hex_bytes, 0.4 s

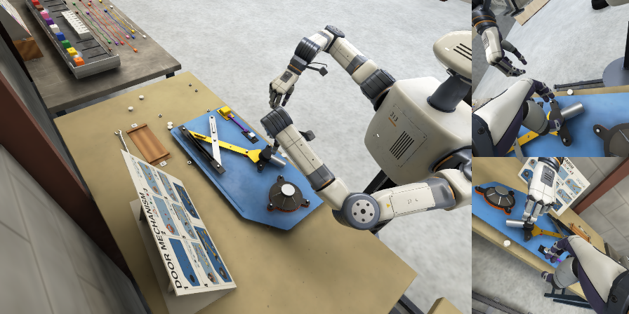R 217 662 821, 0 100 0, -77 0 -63, 26, tips 14 26 124, 24 67 125, 6 67 125, -10 40 66, -21 39 60. L 190 696 635, -3 100 0, -36 -1 -93, 47, tips 15 -16 124, 24 -78 125, 6 -78 125, -10 -41 66, -21 -39 60. Base. Camera 826, 5 77 63, 100 -6 0

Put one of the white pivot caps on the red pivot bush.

800800800800800800B918008008008008008008008008008008008008008008008AD8AA7E7815801700847800800800800800800800800800800800800800800800800800800
